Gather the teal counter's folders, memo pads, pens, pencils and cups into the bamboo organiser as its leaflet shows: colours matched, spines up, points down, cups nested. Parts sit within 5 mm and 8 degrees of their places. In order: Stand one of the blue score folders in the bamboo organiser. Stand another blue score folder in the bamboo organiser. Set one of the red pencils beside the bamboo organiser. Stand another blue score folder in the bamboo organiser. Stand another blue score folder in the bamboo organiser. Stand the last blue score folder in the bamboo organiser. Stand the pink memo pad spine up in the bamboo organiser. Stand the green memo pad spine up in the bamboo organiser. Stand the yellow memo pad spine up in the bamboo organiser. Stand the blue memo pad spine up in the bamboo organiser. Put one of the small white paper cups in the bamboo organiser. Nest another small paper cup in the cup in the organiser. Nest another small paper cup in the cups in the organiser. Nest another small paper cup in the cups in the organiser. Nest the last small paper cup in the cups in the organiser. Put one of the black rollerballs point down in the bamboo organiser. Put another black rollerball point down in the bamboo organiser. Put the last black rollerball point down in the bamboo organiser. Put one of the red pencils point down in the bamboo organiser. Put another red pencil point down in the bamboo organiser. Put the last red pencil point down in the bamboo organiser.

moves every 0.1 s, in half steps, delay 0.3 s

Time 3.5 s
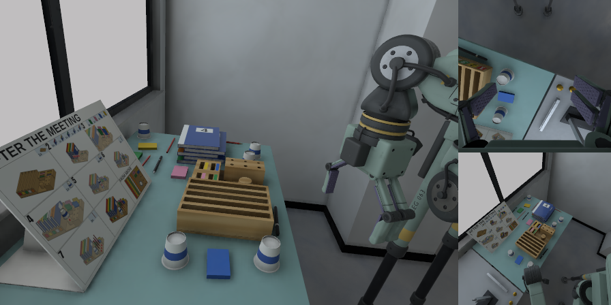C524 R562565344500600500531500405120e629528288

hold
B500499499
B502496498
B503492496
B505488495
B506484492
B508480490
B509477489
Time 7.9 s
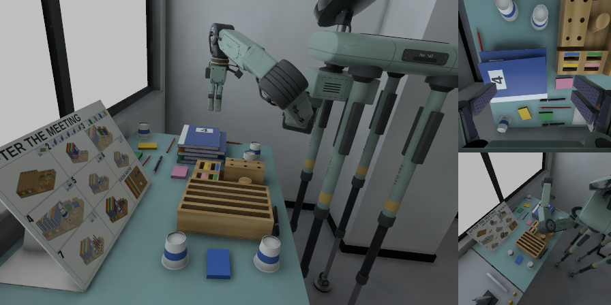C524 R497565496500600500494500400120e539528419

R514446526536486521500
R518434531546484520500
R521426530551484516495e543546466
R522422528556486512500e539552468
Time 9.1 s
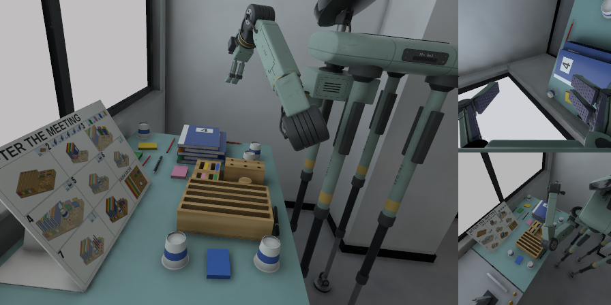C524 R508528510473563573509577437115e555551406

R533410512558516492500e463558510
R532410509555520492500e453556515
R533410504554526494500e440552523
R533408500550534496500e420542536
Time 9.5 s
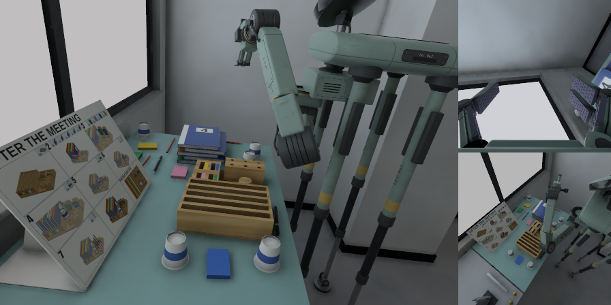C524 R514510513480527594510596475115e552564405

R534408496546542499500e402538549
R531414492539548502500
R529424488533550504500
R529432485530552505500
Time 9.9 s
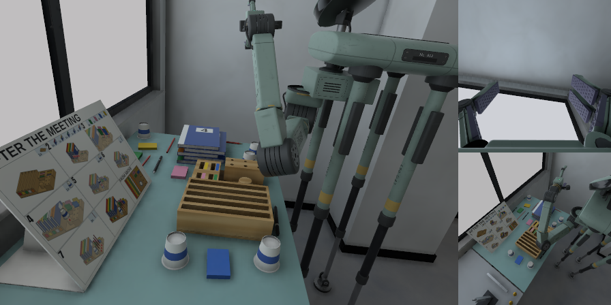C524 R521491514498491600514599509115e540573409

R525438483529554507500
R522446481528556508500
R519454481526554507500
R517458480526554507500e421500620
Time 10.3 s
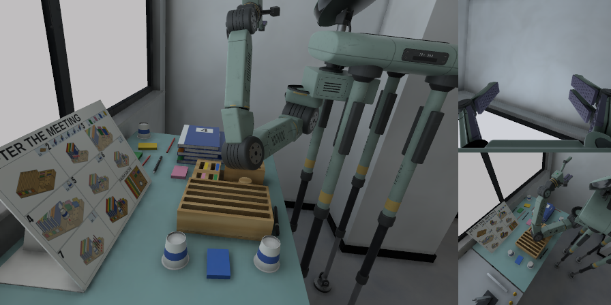C524 R528474512531468589519594528115e518578424

R514462478528554508500e431496622
R511468479527554506500
R510470478527556506500
R508474477528554504500
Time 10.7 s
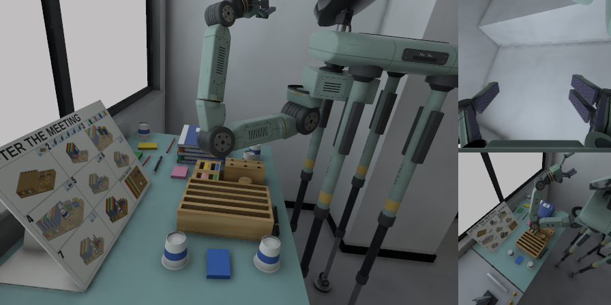C524 R532464507563456563526589536115e498579447

R506480475529552502500
R503484473531554501500
R502488475531554501500e494492639
R499494476532554499500e504490631
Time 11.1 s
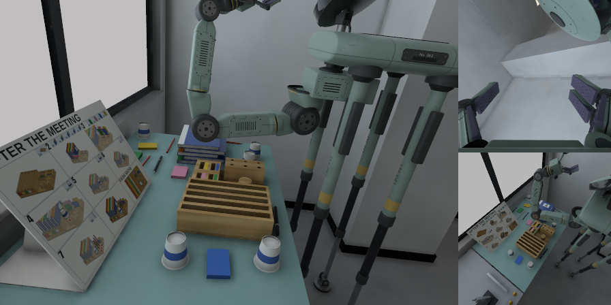C524 R534457502583450526537583541115e488577473

R497498475532550499500e513486627
R493502474532550499500e522484628
R491508473532552499500
R486514474533552497500
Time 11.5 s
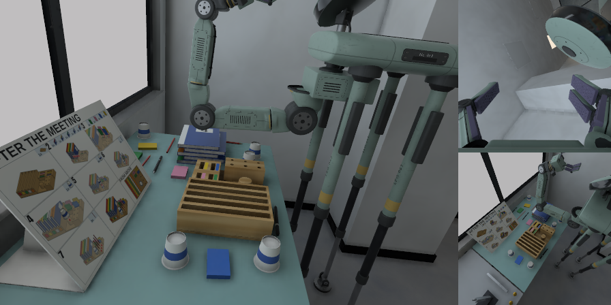C524 R534455496584449482553574541115e486576501

R486520474533550497500
R481526474533550497500
R478530474533550500500
R475536477535550501500e561472589
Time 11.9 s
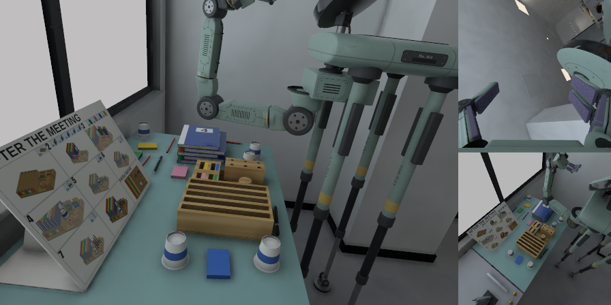C524 R532456490570457443568564535115e492573527

R472542477533550500500
R469550478533550500500
R467556481533548500500
R464558482536550499500
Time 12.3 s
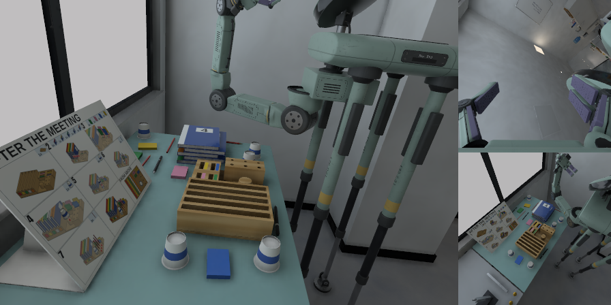C524 R527462485544473414579557523115e504569547

R461564482536550499500e573470556
R459570486535550501500e571474548
R457574489534548503500e570476543
R456582491537548502500e577474542
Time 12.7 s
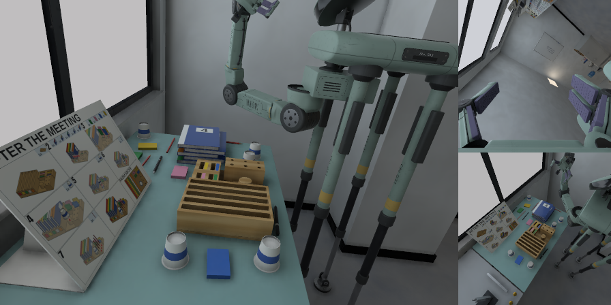C524 R520474481510495401585553506115e519564563

R457588494537548502500e574474536
R453594499538544503500e569478530
R448598503542542505500e560472522
R451602506544536505500e552468515
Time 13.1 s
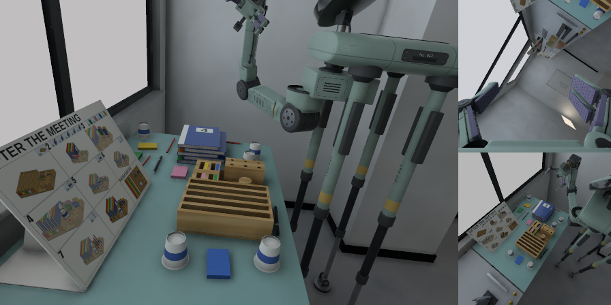C524 R511489478475520405583554490115e534559572

R453604510547530504500e544466509
R456606517553524503500e530466505
R457606522556518502500
R461604527558510502500
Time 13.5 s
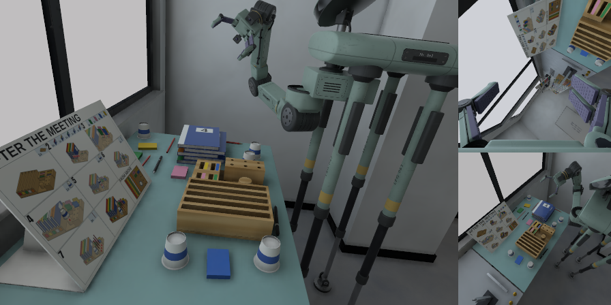C524 R501510478448544427577561482115e547555577

R464602529558502499500
R468600534560496496500
R472598537558490495500e489480491
R477596540556484491500e485490493
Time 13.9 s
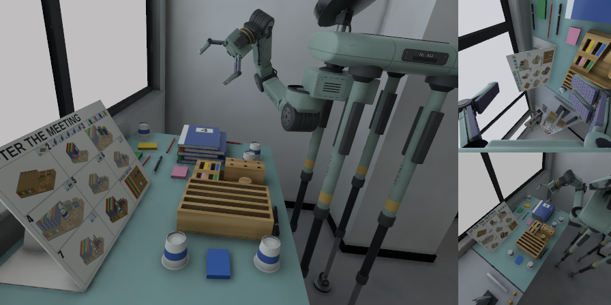C524 R491532483439565455574568497115e552548577

R480596542553478489500
R484592544549472484500
R487590546545466479500
R492584545536462473500
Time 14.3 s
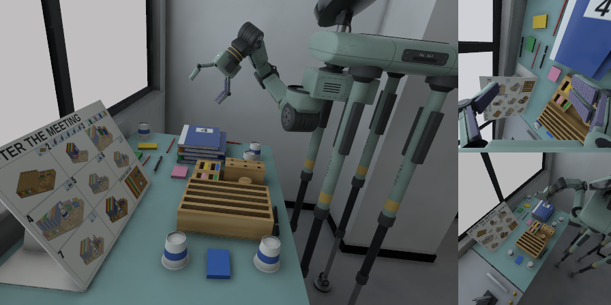C524 R485553490443580482575559529115e551544576

R498578544527460470500
R502572542518460464500e498516503
R503566540514460459500e498494499
R505554537509464460500e494484494
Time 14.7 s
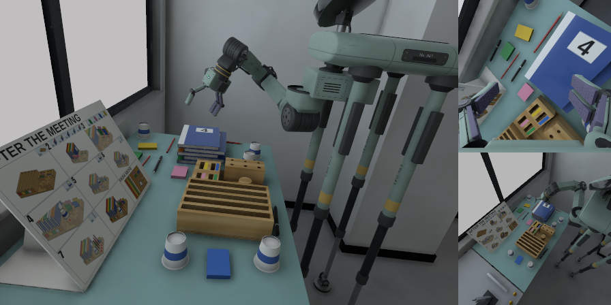C524 R482572500458591498570534562115e549547576

R507542530505470466500e494476491
R505530522503478473500e491482492
R504518512502486482500
R503510507501494491500
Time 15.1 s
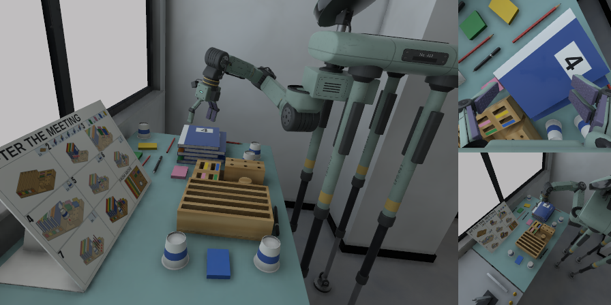C524 R483586509485599499555509583115e548548576

hold
R500500500500500500500
hold
R500502500
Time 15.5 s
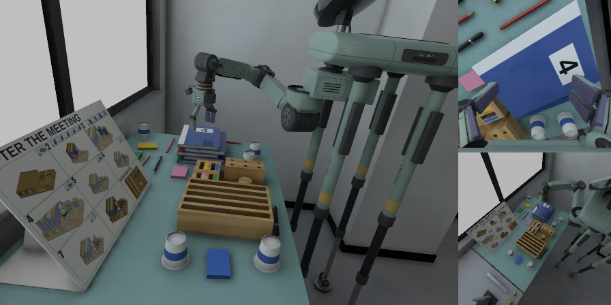C524 R484591512500600500545500589115e546546575

R499512502
R497524505
R495534508500502500500
R495540508
R498534506
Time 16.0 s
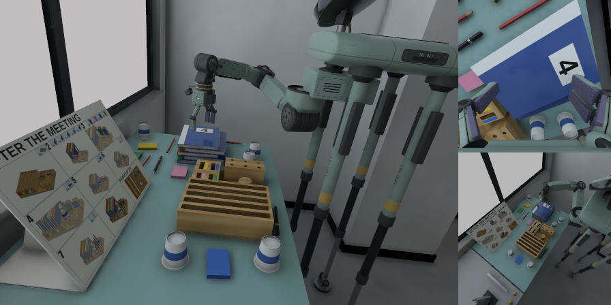C524 R484592512500600500545500589115e546547575

R500524504
R499516502
R500512500
R500506500
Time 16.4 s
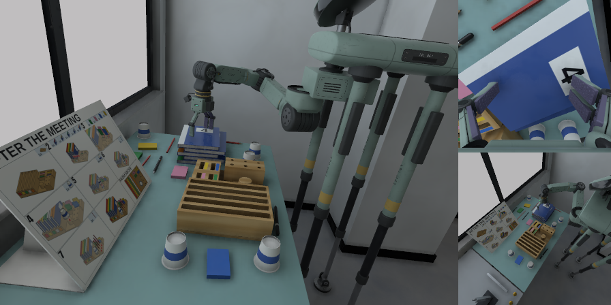C524 R483600514500600500546500589115e547550576

R500502500
hold
hold
R500502500
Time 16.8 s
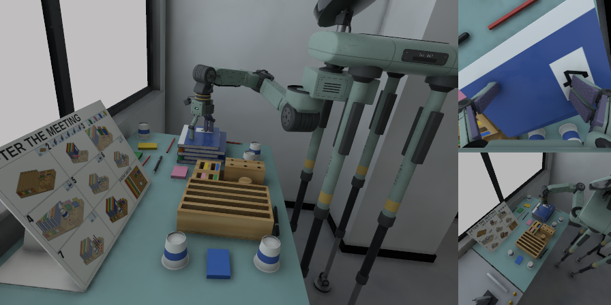C524 R483602514500600500546500589115e547552577

R500504500
R500504500500502500500
R501504503500508500500
R500506504500514500500
R500504507500518500500
R502506508500522500500
R502506508500526500500
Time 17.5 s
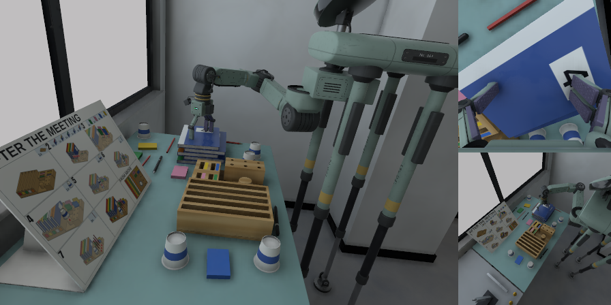C524 R483602514500600500548500588116e547551577

R500506507500526500500
R499506509500526500500
R501506510500526500500
R501506510500528500500
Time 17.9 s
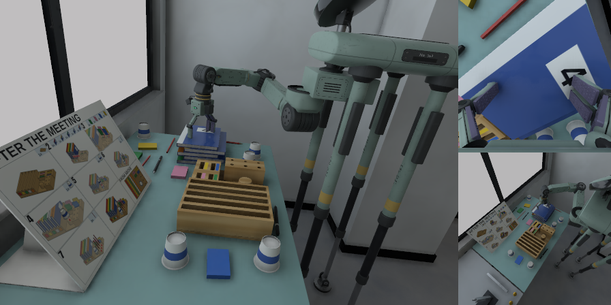C524 R483602516500600500560500580116e548550577

R501506510500528500500
R499504509500528500500
R499504509500528500500
R501506510500528500500
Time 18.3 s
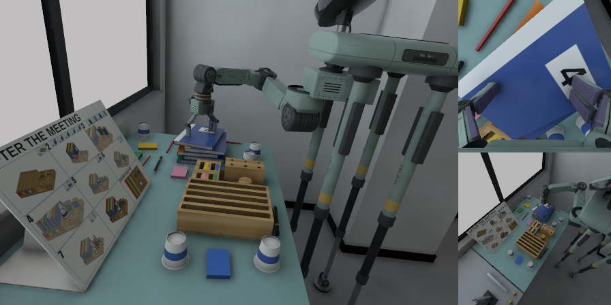C524 R483602517500600500574500567116e550549577

R501506510500528500500
R501506510500528500500
R499504509500526500500
R499504509500526500500
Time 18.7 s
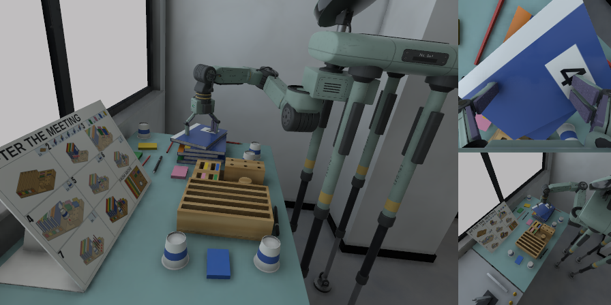C524 R483602519500600500585500552116e552547577

R501506510500528500500
R501506510500528500500
R501506510500528500500
R501506510500528500500
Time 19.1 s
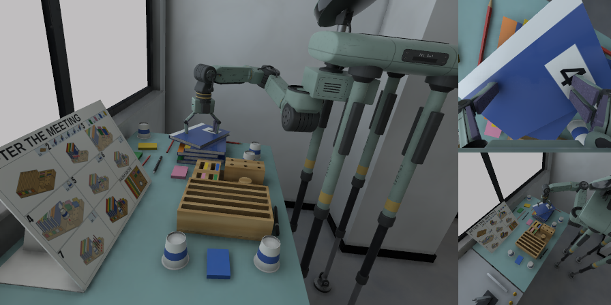C524 R483602521500600500594500535116e553546577

R501506510500528500500
R499504509500528500500
R499506509500526500500
R501506510500526500500
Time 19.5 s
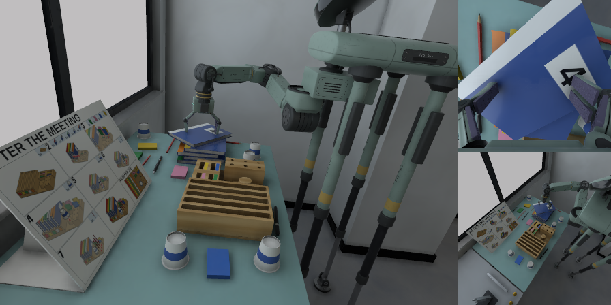C524 R483602523500600500599500517116e555544577

R501506510500528500500
R501504510500528500500
R501506510500528500500
R501506510500528500500
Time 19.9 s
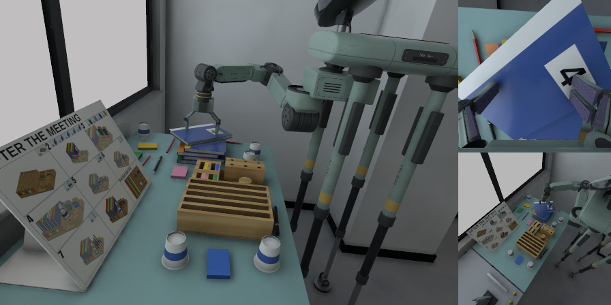C524 R483602525500600500600500498116e557543577

R499506509500526500500
R499506509500526500500
R501506510500528500500
R501506510500528500500
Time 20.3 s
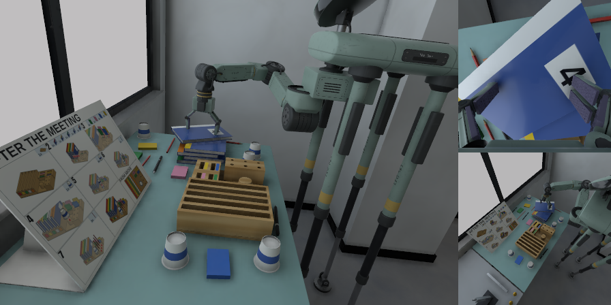C524 R483602527500600500598500479116e558541577

R500506507500526500500
R500506507500524500500
R500506507500520500500
R500506507500516500500
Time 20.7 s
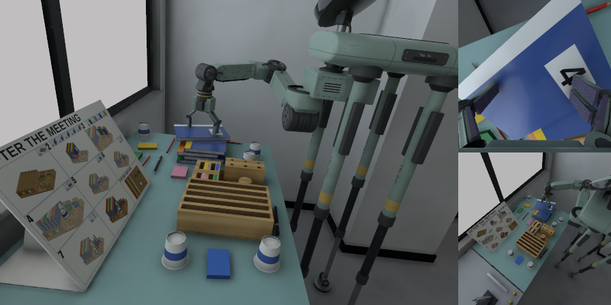C524 R483602528500600500592500461116e560539577

R500506504500512500500
hold
hold
R501488503
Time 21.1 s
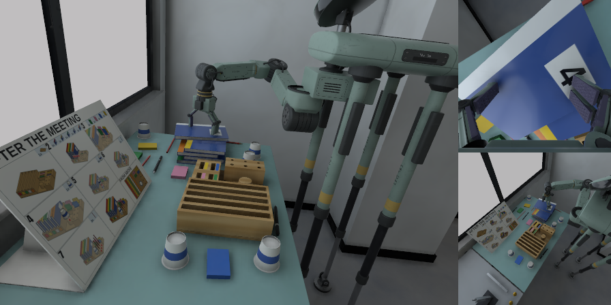C524 R483602530500600500586500449116e560538577

R501472503498498499500
R506466502495484492500
R511472502491470487500
R513482501488468485500
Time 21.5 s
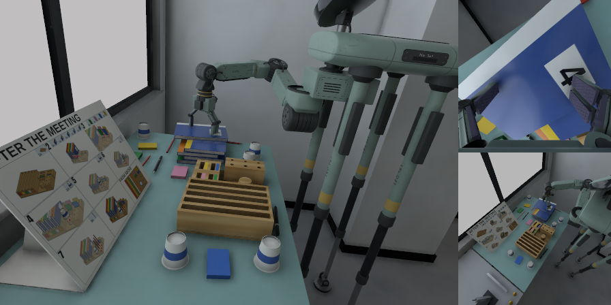C524 R483601530500600500585500447115e561537576

R509490501492482490500
hold
hold
R505494503494496494500
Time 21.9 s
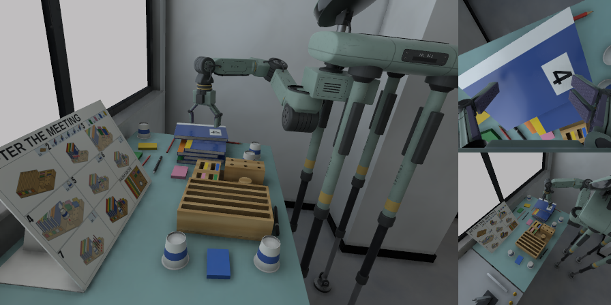C524 R485596530508600495592491462115e560538576

R512486508488492485460
R522478510478490474460
R531472511471494467460
R533468507466506464460
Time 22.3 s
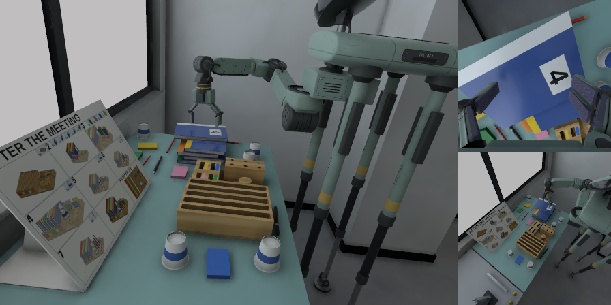C524 R486595531511599493593487465115e560538576

R532470502466520464460e501494498
R527474496468532465460e513488499
R522478495468540468460
R516484498470540469460
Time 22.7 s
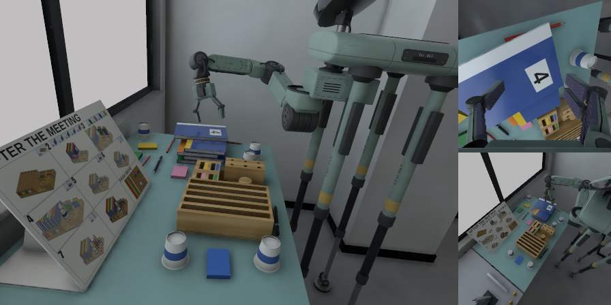C524 R492589532532591474588462473096e558541577

R512486503468540468467
R506488509468538468500e517502504
R502488516468540468500e519498503
R495486526469540471500
